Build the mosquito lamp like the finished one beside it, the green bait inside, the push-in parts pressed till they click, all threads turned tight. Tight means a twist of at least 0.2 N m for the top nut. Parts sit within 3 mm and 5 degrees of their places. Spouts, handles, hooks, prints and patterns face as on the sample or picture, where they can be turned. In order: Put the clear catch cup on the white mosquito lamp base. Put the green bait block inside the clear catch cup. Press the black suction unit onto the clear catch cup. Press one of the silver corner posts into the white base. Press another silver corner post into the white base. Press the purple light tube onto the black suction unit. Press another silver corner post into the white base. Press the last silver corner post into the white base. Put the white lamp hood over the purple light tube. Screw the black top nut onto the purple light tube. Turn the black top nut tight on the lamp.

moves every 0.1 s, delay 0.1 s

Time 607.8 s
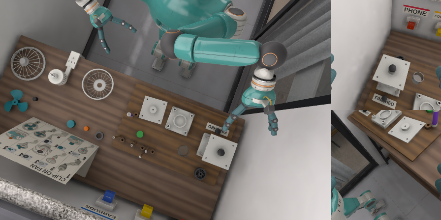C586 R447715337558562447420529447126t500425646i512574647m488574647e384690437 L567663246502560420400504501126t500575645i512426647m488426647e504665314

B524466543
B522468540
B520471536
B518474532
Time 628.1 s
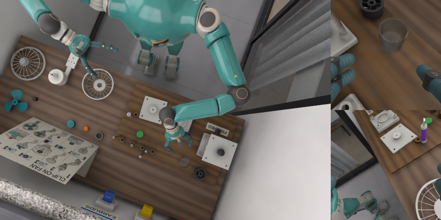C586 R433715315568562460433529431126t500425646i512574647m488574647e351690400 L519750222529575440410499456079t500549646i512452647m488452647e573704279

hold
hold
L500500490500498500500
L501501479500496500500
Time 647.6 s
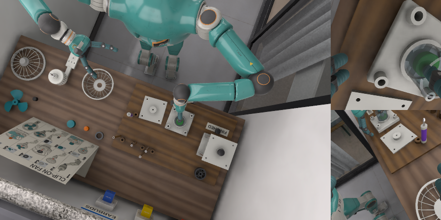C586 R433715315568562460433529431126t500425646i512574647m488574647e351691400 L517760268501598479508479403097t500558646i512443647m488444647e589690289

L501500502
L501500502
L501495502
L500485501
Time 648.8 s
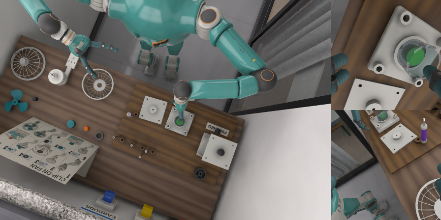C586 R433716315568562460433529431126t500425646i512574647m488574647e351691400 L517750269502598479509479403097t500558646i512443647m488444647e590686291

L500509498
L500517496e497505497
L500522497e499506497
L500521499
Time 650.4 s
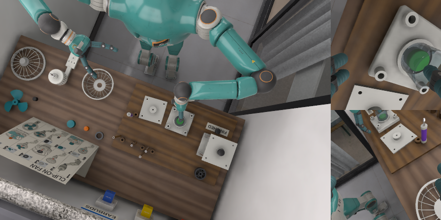C586 R434715315568562460433529431126t500425646i512574647m488574647e351690400 L518752269502598479509479403097t500558646i512443647m488444647e590686291

L500493500
hold
hold
hold
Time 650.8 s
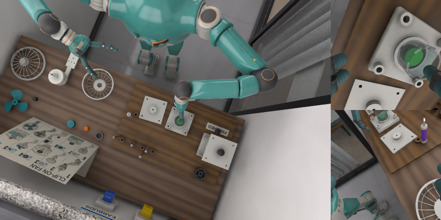C586 R434715315568562460433529431126t500425646i512574647m488574647e351690400 L518750269502598479509479403097t500558646i512443647m488444647e590685291

L499491499t500493500i500504500m500504500
L496482496500501498500
L489481482500504495500i500504500m500505500e480491490
L481485466500507491500i500504500m500504500e466491482
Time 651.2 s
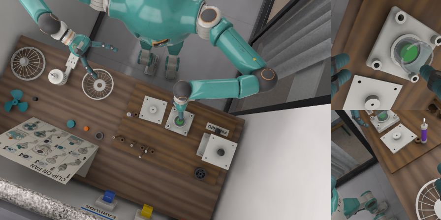C586 R434715315568562460433529431126t500425646i512574647m488574647e351690400 L517745268503598479507479403089t500552646i512446647m488446647e589684291

L482490454500509489500
L487492449500510488500t500503500i500500499m500501500
L495495447500510488500t500499500i500503500m500503500
L501496447499509488500t500499500i500501500m500501500
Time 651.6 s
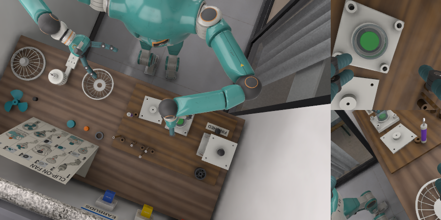C586 R433715315567562460433529431126t500425646i512574647m488574647e351690400 L510740245517596479488481403086t500553646i512449646m488450647e571683282

L507498447499509488500t500497500i500503500m500503500
L511500447499510489500t500499500i500501500m500499500
L514501447499510489500i500499500
L516503448499510488500i500499500m500499500
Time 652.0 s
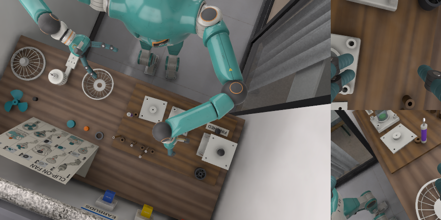C586 R434715315567562460433529431126t500425646i512574647m488574647e351690400 L515740223529593476472485405083t500551646i512451647m488451647e560685278

L519507450500510488500
L523512453500510488500
L527517456499511487500
L530521461499511487500
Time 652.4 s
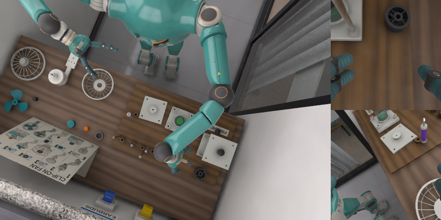C586 R433715315567562460433529431126t500425646i512574647m488574647e351690400 L524744203541587472456492411083t500551646i512450647m488450647e549690275

L531524467499510488500
L530525473499509490500
L523520482499507493500
L516513489500504495500
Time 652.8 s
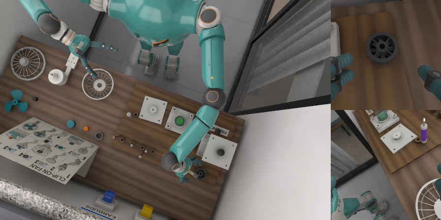C586 R434716315567562460433529431126t500425646i512574647m488574647e351690400 L536754191549580466444499417083t500551646i512450647m488450647e547698274

L509507495500502497500
L503504498
L501501499
hold
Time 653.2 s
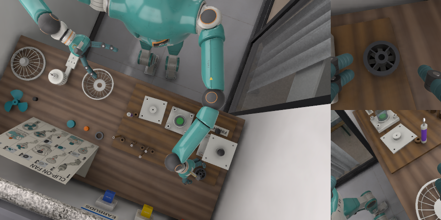C586 R433715315568562460433529431126t500425646i512574647m488574647e351690400 L539756190550579465443500418083t500551646i512450647m488450647e547699274

hold
L503505499t500496500i500504500m500504500
L506511498t500495500i500505500m500505500
L510515497i500505500
L510516496i500505500m500505500
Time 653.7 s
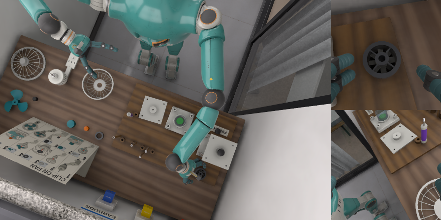C586 R433715315568562460433529431126t500425646i512574647m488574647e351690400 L541759189550579465443500418077t500547646i512453647m488454647e547701274

L510514497t500498500i500505500m500505500
L507511498500501500500i500505500m500505500
L504506499t500497500i500505500m500505500
Lt500496500i500505500m500505500
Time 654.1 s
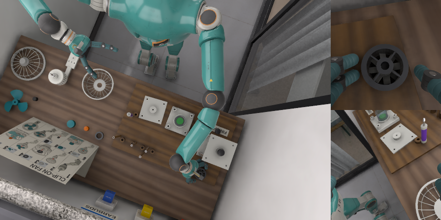C586 R433715315568562460433529431126t500425646i512574647m488574647e351690400 L544764188550579465443500418070t500545646i512458647m488458647e548704274

Lt500495500i500505500m500505500
Lt500495500i500505500m500505500
Lt500495500i500505500m500505500
Lt500495500i500505500m500505500
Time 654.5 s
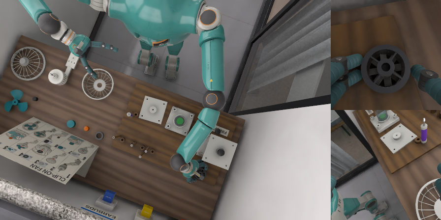C586 R434715315568562460433529431126t500425646i512574647m488574647e351690400 L544764188550579465442500418059t500540646i512464647m488463647e548704274

Lt500495500i500505500m500505500
Lt500500499i500501500m500505500
Lt500501500i500499500m500505500
Lt500494499i500505499m500504499
L500499500t500478496i500516497m500514497
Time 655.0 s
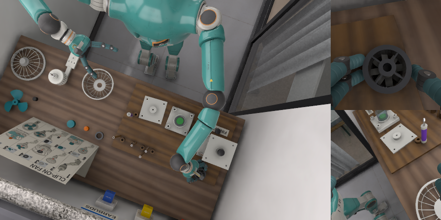C586 R434715315568562460433529431126t500425646i512574647m488574647e351690400 L544764188550579465442500418055t500539645i512466647m488467647e548704274

L499491501t500465489i500526493m500524493
L496482504499501500500t500462486i500529491m500528491
L485477512499505500500i500530491m500529491
L473476521500509500500m500530491e515473503
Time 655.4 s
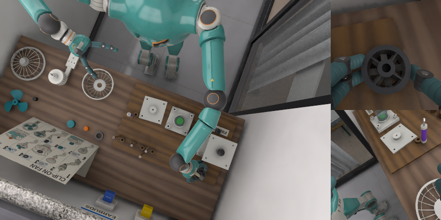C586 R433715315568562460433529431126t500425646i512574647m488574647e351690400 L543759189550579463441500419050t500534645i512467646m488467646e552699274

L466476527500511500500
L464477531500512500500t500464486
L465479533500513500500
L467481536501513500500
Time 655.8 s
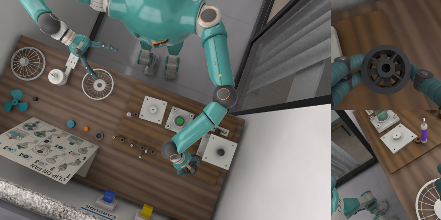C586 R433715315568562460433529431126t500425646i512574647m488574647e351691400 L530750199544578456430499429050t500534645i512467646m488467646e557690276

L472484542501514500500
L479487547500515500500
L488492551500515500500
L493497552501515500500
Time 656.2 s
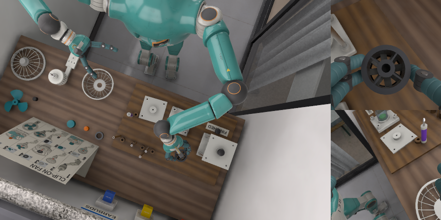C586 R433715315568562460433529431126t500425646i512574647m488574647e351691400 L518743216534578447416499445050t500534645i512467646m488467646e564683279

L498500554501514500500e525489512
L503502554501514499500
L506504551501513499500
L508505546501511500500
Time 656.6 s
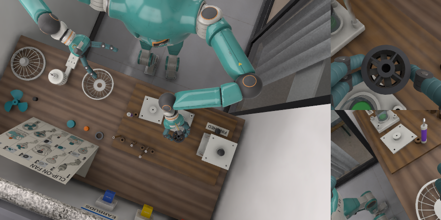C586 R433715315568562460433529431126t500425646i512574647m488574647e351690400 L516742239522577441406500465050t500534645i512467646m488467646e575678285

L506504534501508500500
L504503521501505500500
L502502511
L501501505500501500500
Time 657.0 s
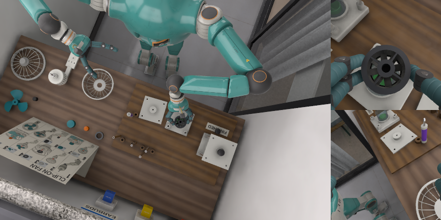C586 R434715315568562460433529431126t500425646i512574647m488574647e351690400 L519743254515577438403500477050t500534645i512467646m488467646e582678288

L501501502
hold
hold
hold
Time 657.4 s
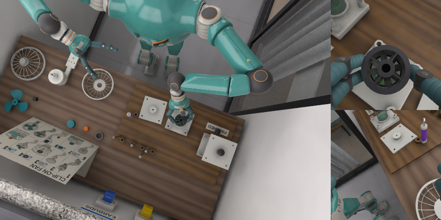C586 R434715315568562460433529431126t500425646i512574647m488574647e351690400 L519744255514577438402500478050t500534645i512467646m488467646e582679288

L500501499502500500500
L500504499503500500500
L501506499504500500500
L501506500504500500500
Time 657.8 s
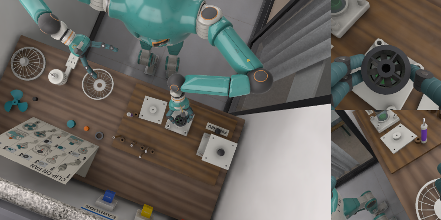C586 R434715315568562460433529431126t500425646i512574647m488574647e351690400 L519745255514579441402501478050t500534645i512467646m488467646e583679288

L501506500503500500500
L500507500
L500507500
L500508501
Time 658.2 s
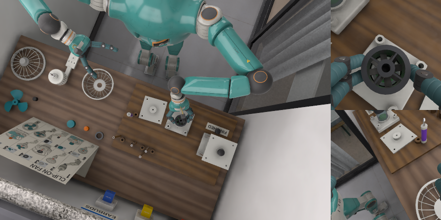C586 R434715315568562460433529431126t500425646i512574647m488574647e351690400 L519747255514581443402502478050t500534645i512467646m488467646e583680288

L500510501
L500513501
L500514502
L500513502
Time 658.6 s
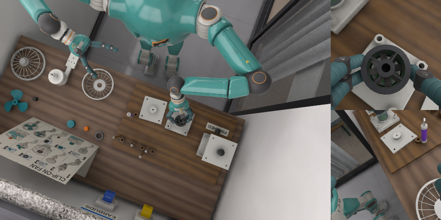C586 R433716316568562460433529431126t500425646i512574647m488574647e351690400 L519749255514581442402502478050t500534645i512467646m488467646e582681287

L501513502
L501514502
L501515502503500500500
hold
hold
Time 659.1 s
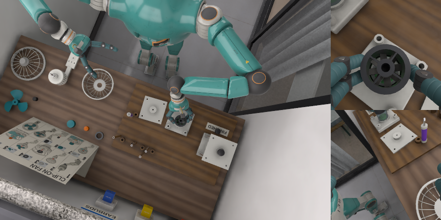C586 R433715316568562460433529431126t500425646i512574647m488574647e351690400 L519749255514580442403501478049t500534645i512467646m488467646e582681287

Rt500508500i500492500m500492500 L501507502t500481495i500516497m500516497
Rt500512500i500488500m500488500 L501500502t500501500i500501500m500501500
Rt500511500i500489500m500489500 L500499502t500501500i500499500m500498500
Rt500509499i500490499m500490499 L500498503t500502500i500497500m500497500
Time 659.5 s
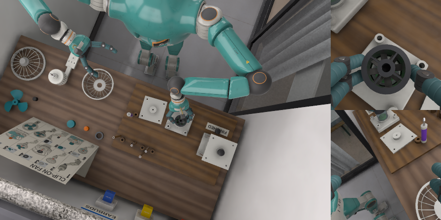C586 R434716315568562460433529431110t500436646i512563647m488563647e351690400 L519748255514581444403502478053t500537645i512466647m488466647e583681288

Rt500507500i500489500m500489500 L499492506t500502500i500496500m500496500
Rt500506500i500489500m500489500 L497484508t500507500i500492500m500492500
Rt500506500i500488500m500488500 L496472505501500501500t500509500i500492500m500492500
Rt500507500i500489500m500489500 L496463500504500501500t500506501
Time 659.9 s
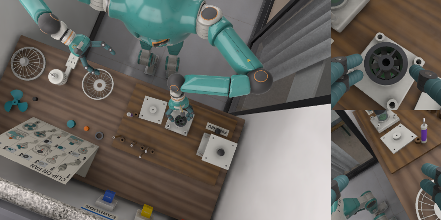C586 R433715315568562460433529431089t500444646i512550647m488550647e351690400 L518742258514582444402501478066t500542645i512459647m488459647e583678289

Rt500507500i500489500m500489500 L498456492506499501500
Rt500508500i500488500m500488500 L498454486507499502500i500499500e502482510
Rt500508500i500488500m500488500 L498453483508500502500e499483508
Rt500509500i500488500m500488500 L498453482508500502500e495485505
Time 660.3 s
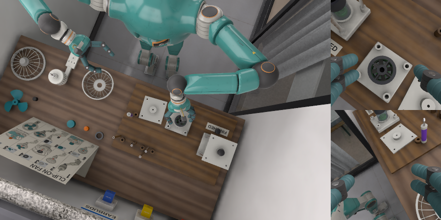C586 R434715315568562460433529431067t500452646i512537647m488537647e351690400 L517722253511588453403501478071t500545646i512456647m488457646e584671293

Rt500509500i500489500m500489500 L498454482507500502500
Rt500509500i500495500m500495500 L498455483507499502500
Rt500512500i500496500m500496500 L499457484507499501500
Rt500512500 L499461485506500501500
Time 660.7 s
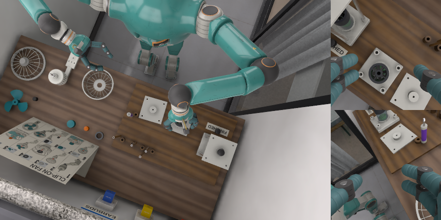C586 R434715315568562460433529431047t500463646i512528647m488528647e351690400 L516703246508593464403500478071t500545646i512456647m488457646e579665293

Rt500504499i500495499m500495499 L499472489504500501500
Rt500513496i500487497m500487497 L499482493503499501500
Rt500505499i500496499m500496499 L499491496
Rt500514497i500493498m500493498 L500496498
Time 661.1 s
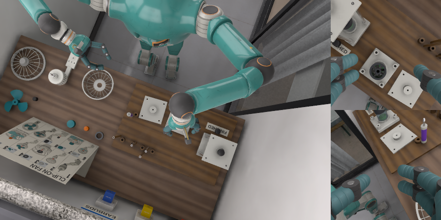C586 R433715315568562460433529431026t500476644i512519645m488519645e351690400 L516694243507595469403500477071t500545646i512456647m488457646e575663292

Rt500497502i500507502m500507502
hold
L500500500
Ri500503500m500503500
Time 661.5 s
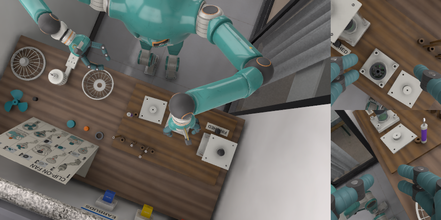C586 R434715315568562460433529431034t500474645i512525647m488525647e351690400 L516694243507595469403500477071t500545646i512456647m488457646e575663292

hold
hold
R499501499499500501500
R497502498497499502500
R496503496496498503500
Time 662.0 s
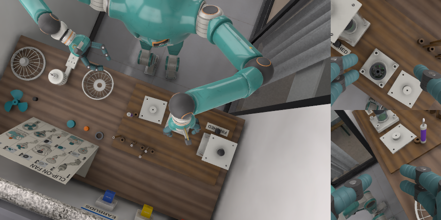C586 R433716315567562459433527431036t500473646i512526647m488526647e351690400 L516694243507595469403500477071t500545646i512456647m488457646e575663292

R495504495495498504500e499505498
R494505494494497505500e498506498
R492506493493497506500e498507499
R491506491491497507500e499506499
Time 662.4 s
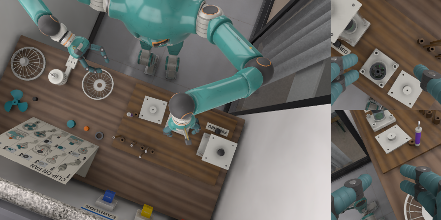C586 R430718312564563456435515426036t500473646i512526647m488526647e351693400 L516693243507595468403500477071t500545646i512456647m488457646e575663292

R490507491490496508500e499508499
R489508490490495509500e499506498
R488509488489494510500e498507498
R487510487488494511500e498508498
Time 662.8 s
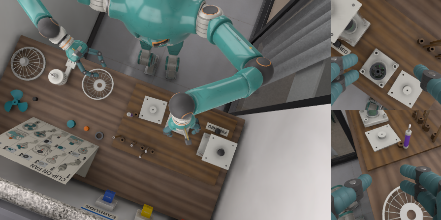C586 R425721308559564451440495420036t500473646i512526647m488526647e350696399 L516694243507595468403500477071t500545646i512456647m488457646e575663292

R486511486487493513500e497510498
R486512486486492514500e498511496
R486513485486492515500e498512495
R485513484485492516500e499512494
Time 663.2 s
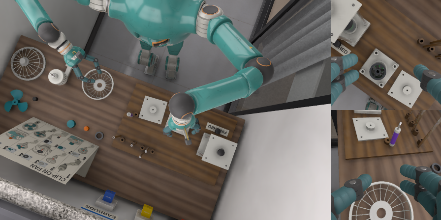C586 R419726301552564444453468418036t500473646i512526647m488526647e349700397 L516694243507595469403500477071t500545646i512456647m488457646e575663292

R485513483485490518500e497514494
R486513483485489519500e498513491
R486514482485489520500e498513491
R487515481485489522500e498512490 Le500501500
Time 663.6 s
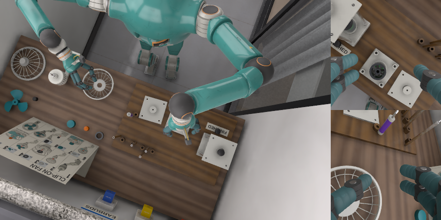C586 R413732294544564437479440423036t500473646i512526647m488526647e348706394 L516694243507595469403500477071t500545646i512456647m488457646e575663292

R488515480485488523500e498512488 Le500500500
R489514479485486524500e498513487 Le500500500
R490514479485485525500e499513487
R492514479485485527500e499513485
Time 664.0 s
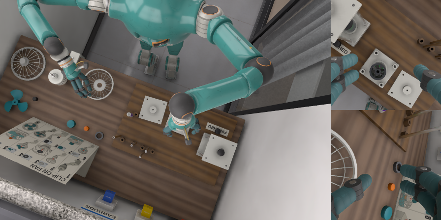C586 R407739285535563431518423439036t500473646i512526647m488526647e348711388 L516694243507595469403500477071t500545646i512456647m488457646e575663292

R494513479485485528500e499511485
R496513478486484529500e500511481
R497512478486483530500e501509480
R499512478486482532500e501510480
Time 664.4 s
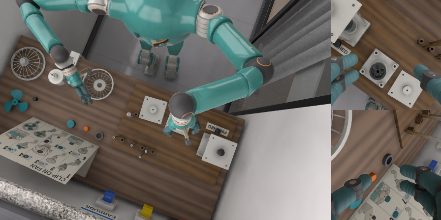C586 R405743276526561425557427461036t500473646i512526647m488526647e348715383 L516694243507595468403500477071t500545646i512456647m488457646e575663292

R501510478486482533500e501507479
R504508478486482533500
R506507478486481534500
R507505479487481535500e503502477
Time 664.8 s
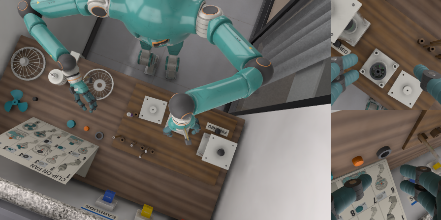C586 R405747267519555419591460494036t500473646i512526647m488526647e348718374 L516694243507595469403500477071t500545646i512456647m488457646e575663292

R509504480487481536500e503499477
R510503480486481537500e504497477
R512502481486481537500e504498478
R513499482487481538500e505496477
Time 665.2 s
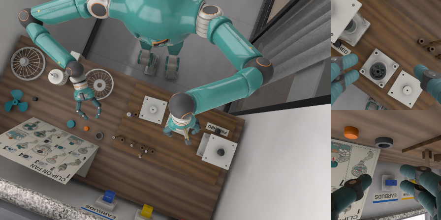C586 R409748258515547413596515524036t500473646i512526647m488526646e350718364 L516693243507595468403500477071t500545646i512456647m488457646e575663292

R514499484487482538500e505494477
R515496485486483538500e505492478 Le500497502
R516496486486483538500e505492480
R516494487486483538500e506489480
